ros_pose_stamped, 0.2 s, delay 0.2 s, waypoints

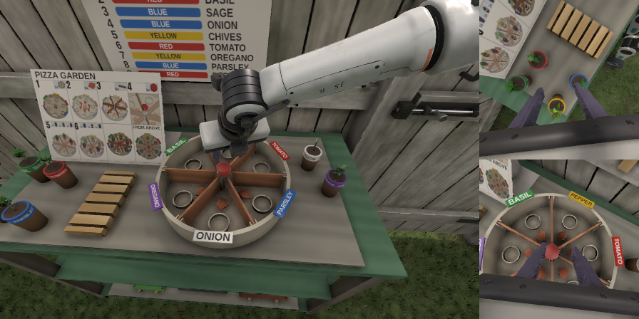R 523 -10 157, 46 10 -88, 22 -98 0, 56. L 493 550 174, 8 -14 -99, -86 -51 0, 68. Base. Head -5 46. Camera 150 -7 524, 69 -6 -72, -9 -100 0
right_pose: {position: {x: 0.5227, y: -0.0097, z: 0.1574}, orientation: {x: -0.964, y: -0.106, z: -0.242, w: 0.025}}
right_gripper: {position: 0.0563}
left_pose: {position: {x: 0.4928, y: 0.5504, z: 0.1738}, orientation: {x: 0.866, y: -0.493, z: 0.070, w: 0.041}}
left_gripper: {position: 0.0684}
base: {forward: 0.0000, left: 0.0000, turn_left: 0.000}
head: {pan: -0.089, tilt: 0.804}

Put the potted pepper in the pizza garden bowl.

right_pose: {position: {x: 0.5428, y: -0.0940, z: 0.1707}, orientation: {x: -0.969, y: -0.127, z: -0.208, w: 0.028}}
left_pose: {position: {x: 0.4799, y: 0.6073, z: 0.1676}, orientation: {x: 0.894, y: -0.417, z: 0.146, w: 0.068}}
left_gripper: {position: 0.0688}
head: {pan: -0.084, tilt: 0.800}
